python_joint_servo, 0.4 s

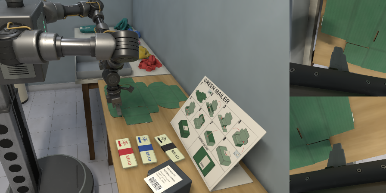R joints 94 13 -126 115 -60 -20 11, 449 -145 844, 17 -4 -98, -5 -100 3, 0. L joints 92 34 -123 119 -61 -24 -7, 450 261 843, 17 4 -98, 4 -100 -4, 0. Torso joints 765. Base. Camera 297 -1086 1529, 25 82 -52, 96 -26 5
right.servo_j([1.638, 0.229, -2.195, 2.004, -1.050, -0.346, 0.194])
right.gripper.move(0.000)
left.servo_j([1.598, 0.602, -2.151, 2.075, -1.068, -0.415, -0.129])
left.gripper.move(0.000)
torso.move(0.765)
base.move(0.000, 0.000, 0.000)

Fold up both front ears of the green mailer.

right.servo_j([1.613, 0.223, -2.203, 1.980, -1.039, -0.359, 0.160])
left.servo_j([1.572, 0.601, -2.155, 2.048, -1.043, -0.429, -0.183])
